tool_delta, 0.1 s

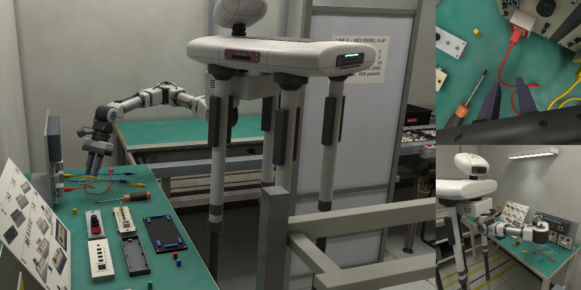R -456 577 1544, -20 92 -35, -86 0 51, 25. Base. Camera 677, 1 28 96, 100 -3 0

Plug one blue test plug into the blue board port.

R472498489516500464500 B500500500
